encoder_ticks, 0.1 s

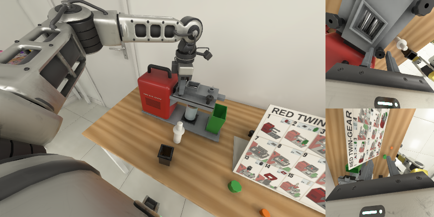R joints 128 64 -103 107 -67 106 109, 380 -300 357, 0 1 -100, -91 -42 0, 38. L joints 106 30 -103 84 -76 87 -13, 501 138 241, 0 1 -100, -91 -41 0, 35. Torso joints 437. Base. Head 26 45. Camera 113 36 512, 64 31 -71, 44 -90 0
3509,2771,877,3262,1284,3249,3294,38,3254,2385,877,3002,1184,3038,1897,35,437,0,0,2048,2343,2560

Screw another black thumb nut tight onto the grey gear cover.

3509,2771,877,3262,1285,3249,3294,38,3264,2387,863,3005,1194,3026,2208,35,437,0,0,2048,2342,2560
